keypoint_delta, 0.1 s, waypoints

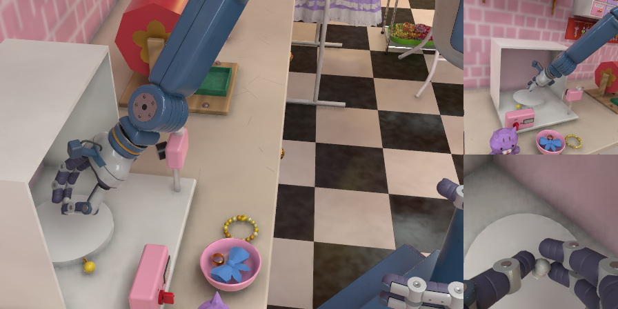R -271 651 662, -70 70 -13, -47 -32 82, 6, tips 0 -13 145, 12 7 145, -12 13 147. L 194 410 368, -82 6 57, 56 -9 82, 126, tips 0 75 145, 12 -74 147, -12 -74 147. Camera 1592, 0 64 77, 100 -1 0

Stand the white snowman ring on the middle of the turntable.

R490533501495498510502502500t500507497i500498499m500490496 L501500501499501499500501498
